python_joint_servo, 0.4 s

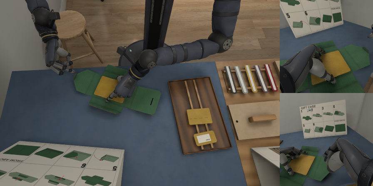R joints 31 74 -62 111 33 -8 87, 504 -239 897, 17 70 -69, 99 -12 13, 0, tips 21 44 80, 17 47 124, 6 43 74, -10 40 66, -23 39 60. L joints 29 18 -59 96 17 -50 72, 507 -77 815, -4 -57 -82, -100 6 0, 72, tips 15 13 123, 16 -105 124, 6 -44 69, -10 -40 62, -22 -40 55. Torso joints 719. Base. Camera 751 107 1501, -35 -9 -93, -26 96 1
right.servo_j([0.543, 1.288, -1.091, 1.943, 0.573, -0.141, 1.525])
right.gripper.move(0.000)
right.move_thumb(0.021, 0.044, 0.080)
right.move_index(0.017, 0.047, 0.124)
right.move_middle(0.006, 0.043, 0.074)
right.move_ring(-0.010, 0.040, 0.066)
right.move_little(-0.023, 0.039, 0.060)
left.servo_j([0.514, 0.310, -1.024, 1.677, 0.304, -0.874, 1.255])
left.gripper.move(0.072)
left.move_thumb(0.015, 0.013, 0.123)
left.move_index(0.016, -0.105, 0.124)
left.move_middle(0.006, -0.044, 0.069)
left.move_ring(-0.010, -0.040, 0.062)
left.move_little(-0.022, -0.040, 0.055)
torso.move(0.719)
base.move(0.000, 0.000, 0.000)

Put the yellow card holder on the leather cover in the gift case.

right.move_thumb(0.021, 0.045, 0.080)
right.move_index(0.017, 0.048, 0.125)
left.servo_j([0.517, 0.314, -1.021, 1.692, 0.308, -0.888, 1.256])
left.gripper.move(0.073)
left.move_middle(0.006, -0.044, 0.074)
left.move_ring(-0.010, -0.040, 0.066)
left.move_little(-0.022, -0.040, 0.058)
